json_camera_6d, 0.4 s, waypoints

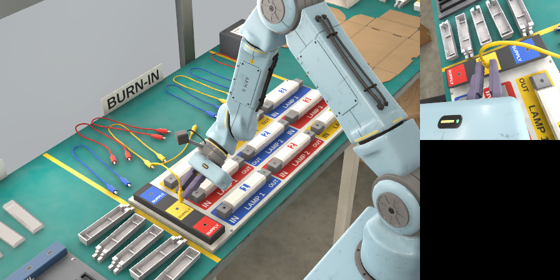R -60 109 1307, -63 77 -9, -64 -44 63, 10. Base. Camera 1750, -4 -79 -61
{"arm": {"position": [-0.060, 0.109, 1.307], "rotation": [-0.447, -0.455, -0.770, -0.639, -0.441, 0.631], "gripper": 0.010}, "base": [0.000, 0.000, 0.000]}

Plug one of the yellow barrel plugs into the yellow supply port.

{"arm": {"position": [-0.069, 0.119, 1.307], "rotation": [-0.450, -0.461, -0.765, -0.637, -0.435, 0.637], "gripper": 0.000}, "base": [0.000, 0.000, 0.000]}
